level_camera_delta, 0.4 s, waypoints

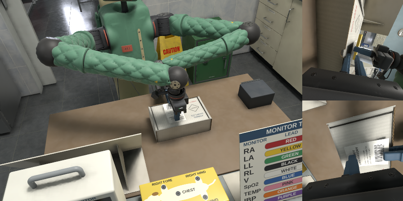R 47 743 713, 0 100 0, -22 0 98, 0. L 27 738 802, 20 26 -94, 5 -97 -25, 14. Base. Camera 832, -6 67 74, 100 8 0

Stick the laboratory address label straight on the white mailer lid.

R499498500500500500500 L528482541500500500500 B500500501
